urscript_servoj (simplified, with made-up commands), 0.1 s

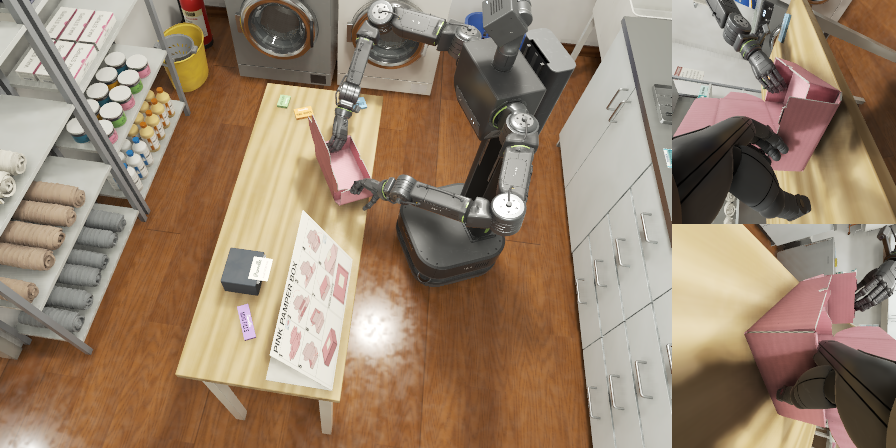R joints 96 43 -123 100 74 -11 -36, 577 -114 23, 62 0 -78, -3 100 -2, 4, tips 10 45 102, 18 61 105, 4 62 104, -11 62 102, -23 62 92. L joints 90 63 -98 107 96 -33 -57, 556 199 106, 54 2 -84, -9 100 -3, 50, tips 13 -8 105, 17 -71 105, 3 -71 105, -11 -71 102, -22 -69 93. Torso joints 695. Base. Camera 887 1046 1448, -14 -50 -86, -96 27 1
right: servoj([1.6773, 0.7531, -2.1500, 1.7375, 1.2946, -0.1909, -0.6315])
right: rq_move(243)
right: set_thumb([0.010, 0.045, 0.102])
right: set_index([0.018, 0.061, 0.105])
right: set_middle([0.004, 0.062, 0.104])
right: set_ring([-0.011, 0.062, 0.102])
right: set_little([-0.023, 0.062, 0.092])
left: servoj([1.5628, 1.1031, -1.7083, 1.8620, 1.6826, -0.5799, -0.9976])
left: rq_move(96)
left: set_thumb([0.013, -0.008, 0.105])
left: set_index([0.017, -0.071, 0.105])
left: set_middle([0.003, -0.071, 0.105])
left: set_ring([-0.011, -0.071, 0.102])
left: set_little([-0.022, -0.069, 0.093])
set_torso([0.695])
set_base([0.000, 0.000, 0.0000])

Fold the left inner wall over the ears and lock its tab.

right: servoj([1.6572, 0.7498, -2.1422, 1.7233, 1.2660, -0.1868, -0.6244])
right: rq_move(255)
right: set_thumb([0.018, 0.074, 0.083])
right: set_index([0.017, 0.045, 0.101])
right: set_middle([0.004, 0.055, 0.102])
right: set_ring([-0.010, 0.057, 0.101])
right: set_little([-0.023, 0.060, 0.092])
left: servoj([1.5701, 1.0466, -1.6947, 1.8598, 1.6683, -0.5721, -0.9395])
left: rq_move(93)
left: set_middle([0.004, -0.072, 0.105])
left: set_little([-0.023, -0.073, 0.092])
set_base([0.000, 0.000, 0.0002])
